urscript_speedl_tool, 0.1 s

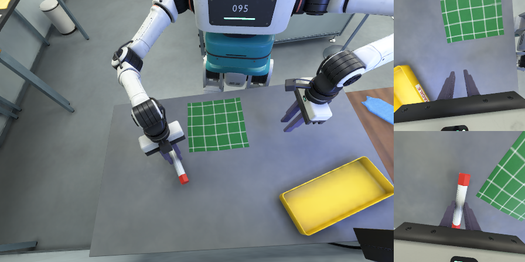R -155 635 205, 6 99 -14, 91 0 41, 26. L 247 595 301, -15 99 0, -5 -1 100, 27. Base. Camera 694, -10 89 44, 99 11 0

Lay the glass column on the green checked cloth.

speedl(in_tool([0.024, 0.118, -0.003, -0.08, -0.01, -0.69]), a=5) # right
rq_move(213) # right
speedl(in_tool([0.000, 0.000, 0.000, 0.00, 0.00, 0.00]), a=5) # left
rq_move(201) # left
set_base([0.000, 0.000, 0.00])
